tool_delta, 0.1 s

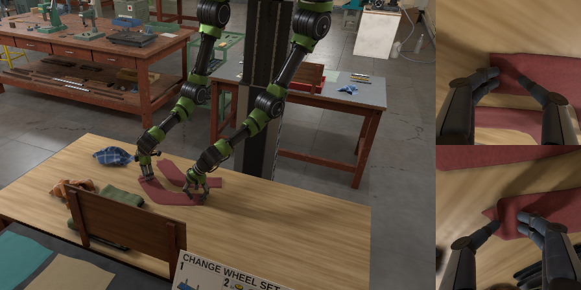R -319 1013 1318, 1 100 -2, 53 -2 -85, 29, tips 0 -23 146, 12 23 146, -12 23 147. L -65 1014 1174, 2 100 0, -100 2 2, 31, tips 0 25 145, 12 -23 146, -12 -23 147. Base. Camera 1832, 2 53 85, 100 -3 0

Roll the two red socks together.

R500504500500500500490t500506500i500495500m500495500 L501504500500500500493t500496500i500504500m500505500 B500500500
